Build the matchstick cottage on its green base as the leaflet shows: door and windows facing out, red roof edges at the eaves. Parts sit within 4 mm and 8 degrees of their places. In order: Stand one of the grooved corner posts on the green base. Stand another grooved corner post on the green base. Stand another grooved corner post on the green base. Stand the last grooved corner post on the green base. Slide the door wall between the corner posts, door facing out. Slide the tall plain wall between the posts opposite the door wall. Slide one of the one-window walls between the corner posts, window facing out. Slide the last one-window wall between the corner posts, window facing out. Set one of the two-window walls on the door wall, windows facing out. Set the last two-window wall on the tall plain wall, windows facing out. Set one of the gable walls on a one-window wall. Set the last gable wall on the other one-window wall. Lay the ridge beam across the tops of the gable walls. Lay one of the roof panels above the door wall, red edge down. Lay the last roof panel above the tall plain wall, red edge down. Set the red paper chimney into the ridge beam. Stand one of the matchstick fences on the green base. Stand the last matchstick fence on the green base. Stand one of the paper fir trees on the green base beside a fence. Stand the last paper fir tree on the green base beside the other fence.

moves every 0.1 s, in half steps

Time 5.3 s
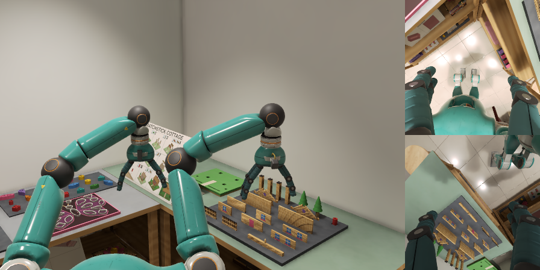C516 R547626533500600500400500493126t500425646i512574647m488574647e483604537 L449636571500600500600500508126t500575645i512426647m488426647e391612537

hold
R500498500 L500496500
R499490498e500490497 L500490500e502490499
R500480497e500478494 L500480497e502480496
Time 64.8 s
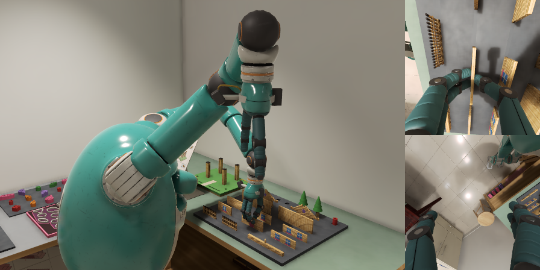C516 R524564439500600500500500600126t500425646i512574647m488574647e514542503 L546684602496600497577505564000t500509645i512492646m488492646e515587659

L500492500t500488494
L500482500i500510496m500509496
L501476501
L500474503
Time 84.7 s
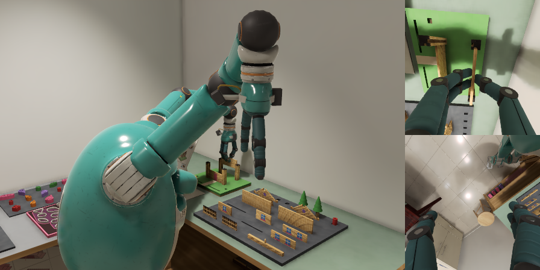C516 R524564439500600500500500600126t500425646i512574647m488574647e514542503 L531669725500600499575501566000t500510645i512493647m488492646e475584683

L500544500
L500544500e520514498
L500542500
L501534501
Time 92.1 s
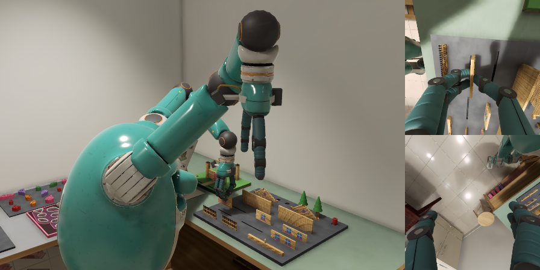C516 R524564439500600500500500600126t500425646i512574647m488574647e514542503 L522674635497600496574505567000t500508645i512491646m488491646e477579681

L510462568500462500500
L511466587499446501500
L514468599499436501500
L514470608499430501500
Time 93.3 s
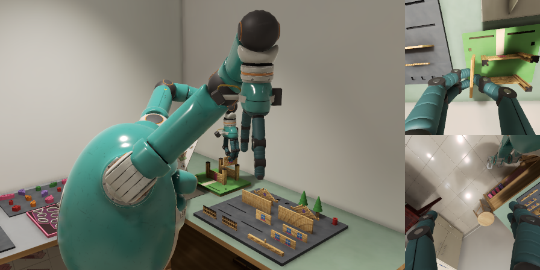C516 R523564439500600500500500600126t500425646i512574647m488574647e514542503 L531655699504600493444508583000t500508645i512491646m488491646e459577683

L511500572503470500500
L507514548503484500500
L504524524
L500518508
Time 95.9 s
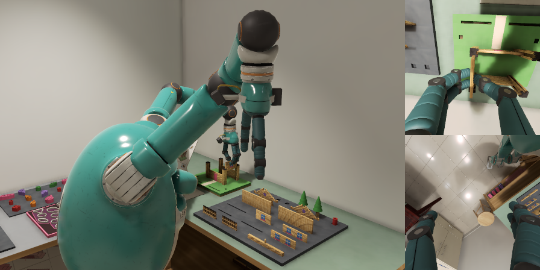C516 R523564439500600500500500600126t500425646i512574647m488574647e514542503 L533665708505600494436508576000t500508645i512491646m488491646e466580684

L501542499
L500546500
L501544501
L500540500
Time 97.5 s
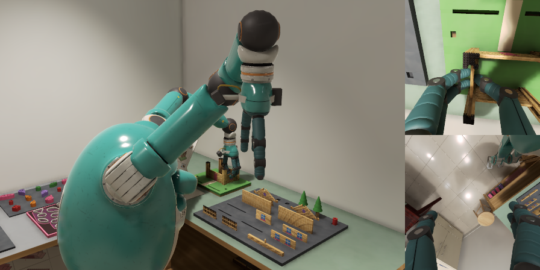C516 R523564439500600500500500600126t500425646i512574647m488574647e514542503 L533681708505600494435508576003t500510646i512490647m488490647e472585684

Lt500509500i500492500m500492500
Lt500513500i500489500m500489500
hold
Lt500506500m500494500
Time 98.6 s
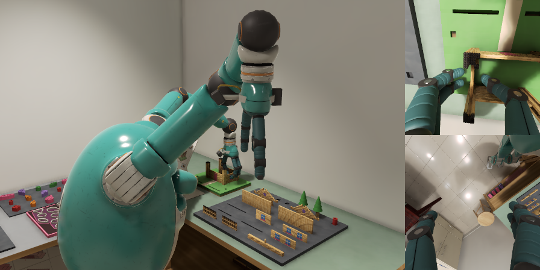C516 R524564439500600500500500600126t500425646i512574647m488574647e514542503 L533681708505600494435508576029t500524646i512477647m488477646e472584684

L504460493500502500500
L512448475500506500500
L527450450500518500500
L543462426500532500500
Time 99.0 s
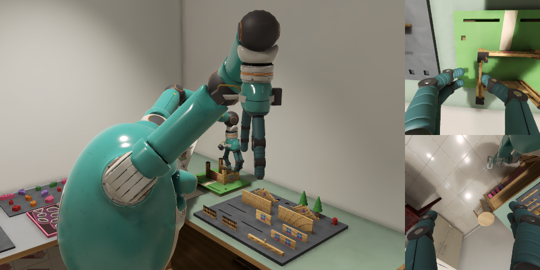C516 R523564439500600500500500600126t500425646i512574647m488574647e514542503 L535671702505600494440508580029t500524646i512477646m488477646e469581684

L555476407501544501500
L559482397501554501500
L556486394501558501500e550498489
L554488391500560500500e558498483
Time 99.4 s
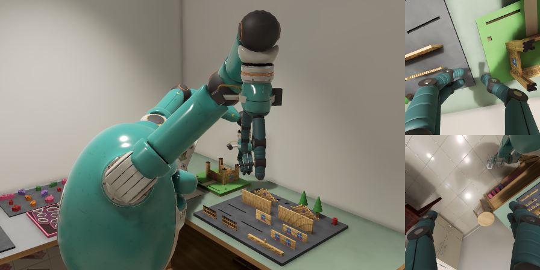C516 R524564439500600500500500600126t500425646i512574647m488574647e514542503 L547667681502600493474507596029t500524646i512477646m488477646e476581682

L548490388500560500500
L538492386500558500500
L531494385500558500500
L524496383500558500500
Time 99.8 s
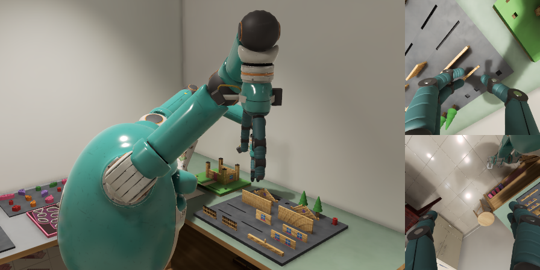C516 R524564439500600500500500600126t500425646i512574647m488574647e514542503 L556665657499600494517507598029t500524646i512477646m488477646e488581678

L519498380500558500500
L512498379501558499500e559500466
L506506381501558499500e560500462
L503514384500556500500e560504459
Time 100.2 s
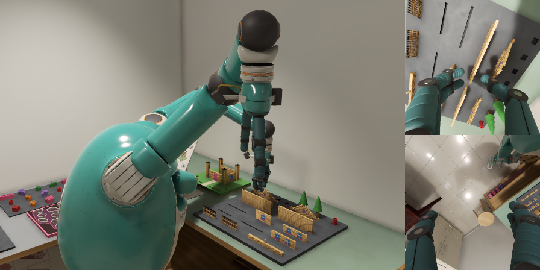C516 R523564439500600500500500600126t500425646i512574647m488574647e514542503 L558665631497600496557505582029t500524646i512477646m488477646e500582671

L501528400500546500500
L501540417500532500500
L500548445500518500500
L501544475
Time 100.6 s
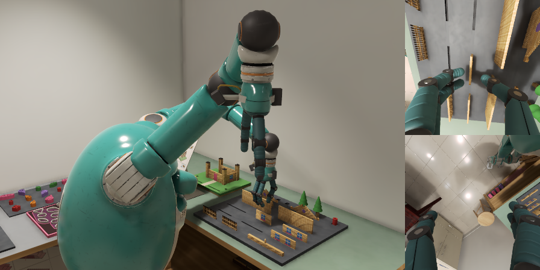C516 R524564439500600500500500600126t500425646i512574647m488574647e514542503 L558673613496600497576505564029t500524646i512477646m488477646e511586663

L500530492
L500514500
hold
hold
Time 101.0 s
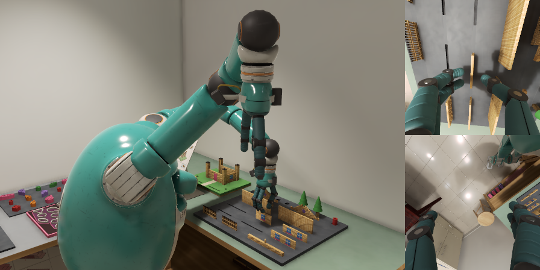C516 R523564439500600500500500600126t500425646i512574647m488574647e514542503 L559677612496600497577505564029t500524646i512477646m488477646e512588662

hold
L499514501499500499500t500495500i500505500m500505500
L496528501
L496534501t500495500i500505500
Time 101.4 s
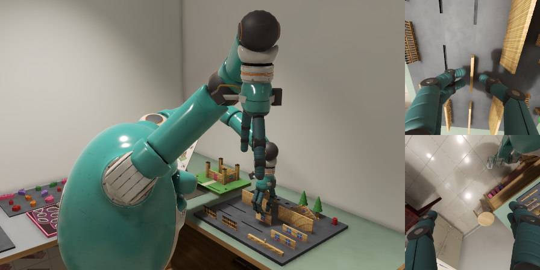C516 R523564439500600500500500600126t500425646i512574647m488574647e514542503 L558681613496600496577505564022t500520646i512481647m488481646e512589662

L499530499t500495500i500505500m500505500
L500518500t500495500i500505500m500505500
Lt500495500i500505500m500505500
Lt500495500i500505500m500505500
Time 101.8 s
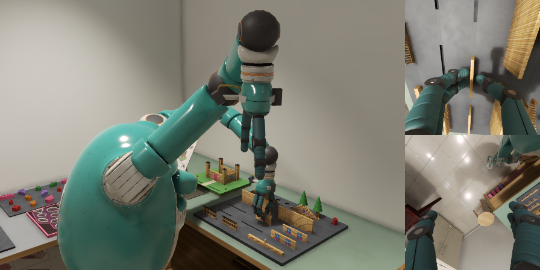C516 R523564439500600500500500600126t500425646i512574647m488574647e514542503 L558684613497600496577505564011t500514646i512486647m488486647e513591662

L500500500t500495500i500505500m500505500
Lt500495500i500505500m500505500
Lt500495500i500505500m500505500
Lt500499500i500505500m500505500
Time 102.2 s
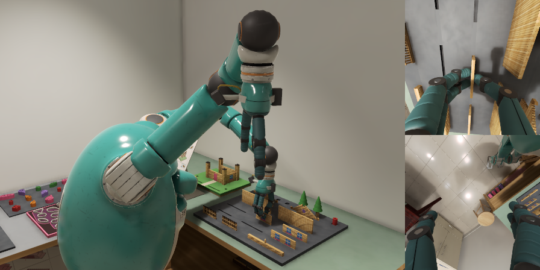C516 R523564439500600500500500600126t500425646i512574647m488574647e514542503 L558684612497600496576505564002t500510646i512491647m488490647e513591662

Lt500497498i500502499m500502499
Lt500492496i500506497m500505497
Lt500486493i500508495m500508495
L500498500i500509496m500509496
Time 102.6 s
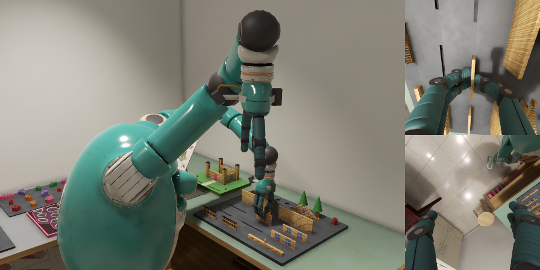C516 R524564439500600500500500600126t500425646i512574647m488574647e514542503 L558684613496600496576505564000t500509645i512492646m488492646e513591662

L500490500t500487494i500509496
L501480501
L501476501
L500474503
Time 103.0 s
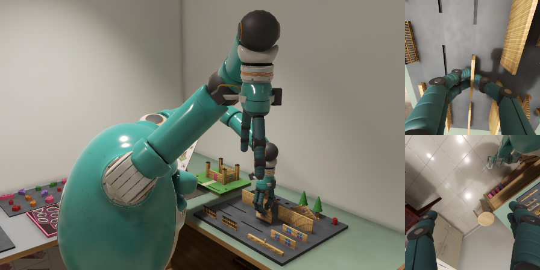C516 R523564439500600500500500600126t500425646i512574647m488574647e514542503 L558681613497600496576505564000t500509645i512492646m488491646e512590662

L493468515500504500500
L482460531500506500500
L467456556500514500500
L454458574500524500500e429468548
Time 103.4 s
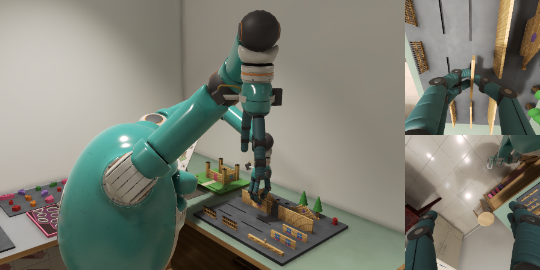C516 R524564439500600500500500600126t500425646i512574647m488574647e514542503 L553671621497600497581505558000t500509645i512492646m488491646e505585668

L444464589500536500500e414468552
L440468596500542500500
L437470599501546499500
L437470599501548499500
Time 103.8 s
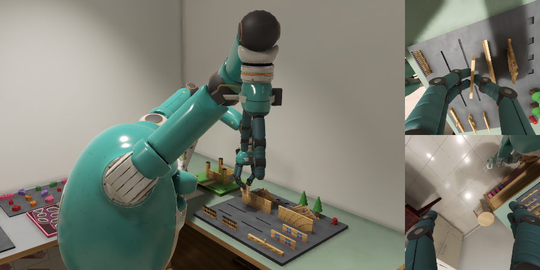C516 R524564439500600500500500600126t500425646i512574647m488574647e514542503 L542665639497600498594504534000t500509645i512492646m488491646e485580678

L439472602501548499500
L444472603501548499500
L449476606501548499500
L453478608500548500500
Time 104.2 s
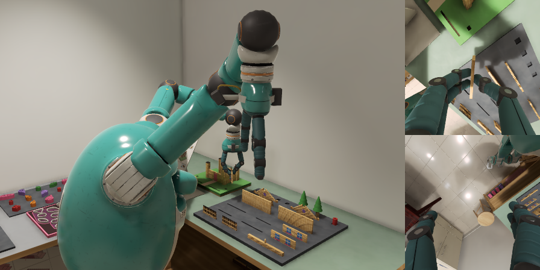C516 R523564439500600500500500600126t500425646i512574647m488574647e514542503 L529659664499600499600501496000t500509645i512492646m488491646e463577683

L458480612500548500500
L462482614501548499500
L467486614500548497500
L472488615500550497500
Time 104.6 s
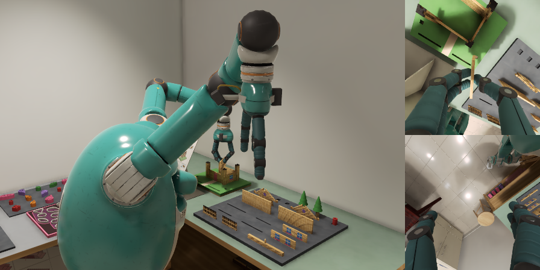C516 R523564439500600500500500600126t500425646i512574647m488574647e514542503 L521655689500600499592500462000t500509645i512492646m488491646e450575683

L476490617499550499500e484506501
L477492618500548500500
L480494618500546497500
L480498615501542499500
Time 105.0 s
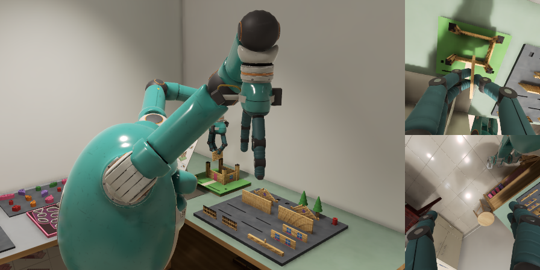C516 R523564439500600500500500600126t500425646i512574647m488574647e514542503 L516654714501600498574498433000t500509645i512492646m488491646e450576683

L483504601501530499500
L487512582500518500500
L490524554500510500500
L496528528
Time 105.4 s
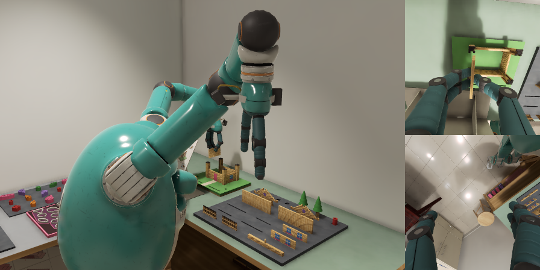C516 R524564439500600500500500600126t500425646i512574647m488574647e514542503 L514657729501600497566498425000t500509645i512492646m488491646e458578684

L498520510
hold
hold
hold
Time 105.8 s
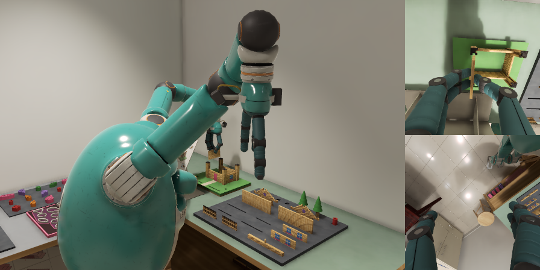C516 R523564439500600500500500600126t500425646i512574647m488574647e514542503 L513659730501600498566498425000t500509645i512492646m488491646e459579684

L503500500503500500500
L501504499506500503500
L503508497511502506500
L503510497510502504500
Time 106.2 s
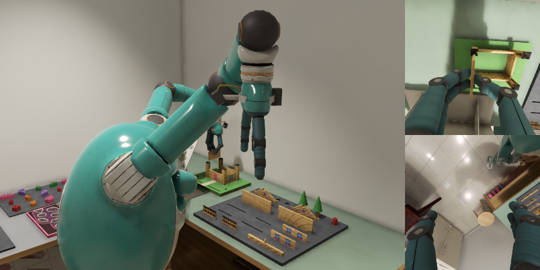C516 R523564439500600500500500600126t500425646i512574647m488574647e514542503 L514660730498600503565504424000t500509645i512492646m488491646e459578684

L501508499
L500506500
L500506500
L500508500
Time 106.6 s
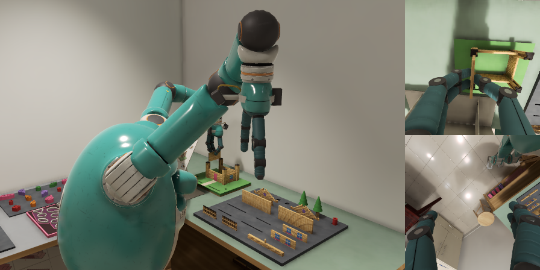C516 R523564439500600500500500600126t500425646i512574647m488574647e514542503 L514661730498600504565504424000t500509645i512492646m488491646e459579684

L500508500
L500508500
L500510500
hold
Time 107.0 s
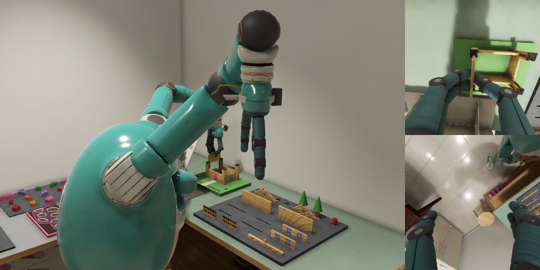C516 R523564439500600500500500600126t500425646i512574647m488574647e514542503 L514663730498600504565504424000t500509645i512492646m488491646e460579684

hold
L500500500
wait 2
L500508500
L500520500
L500532500
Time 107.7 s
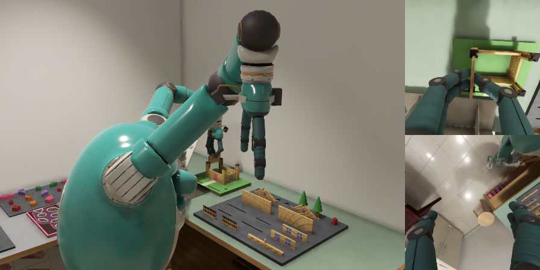C516 R523564439500600500500500600126t500425646i512574647m488574647e514542503 L514666730498600504565504424000t500509645i512492646m488491646e460579684

L500540500
L500544500
L501544501
L500542500
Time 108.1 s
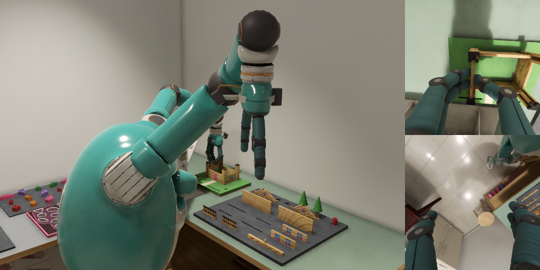C516 R523564439500600500500500600126t500425646i512574647m488574647e514542503 L514675730498600504565504424000t500509645i512492646m488491646e464582684

L500536500
L500528500
L500520500
L500512500
